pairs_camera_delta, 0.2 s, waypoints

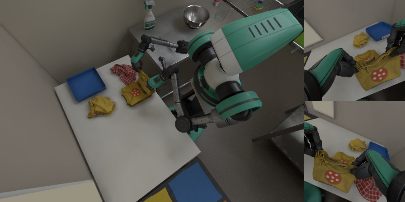R -95 -226 1094, 11 68 72, -82 47 -32, 0, tips 15 36 125, 22 51 126, 4 52 126, -13 47 122, -28 49 110. L -18 -119 1050, -27 17 95, 83 -46 32, 0, tips 15 -36 126, 23 -51 126, 4 -48 125, -12 -47 122, -28 -49 109. Base. Camera 1916, 5 -43 -90

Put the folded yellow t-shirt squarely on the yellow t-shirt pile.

R: position x=-13 y=+8 z=+0 rotation rx=+2.4 ry=+3.0 rz=-1.0 grip=-1 thumb thumb_x=+4 thumb_y=+35 thumb_z=-17 index index_x=-2 index_y=-19 index_z=-9 middle middle_x=+1 middle_y=-11 middle_z=-6 ring ring_x=+0 ring_y=+0 ring_z=-1 | L: position x=-13 y=+9 z=-1 rotation rx=+2.1 ry=+3.2 rz=-1.5 thumb thumb_x=+5 thumb_y=-38 thumb_z=-19 index index_x=-4 index_y=+21 index_z=-10 middle middle_x=+1 middle_y=+9 middle_z=-5 ring ring_x=+0 ring_y=+0 ring_z=+0 little little_x=+0 little_y=+0 little_z=+0 | base forward=+0 left=+0 turn_left=+0.0
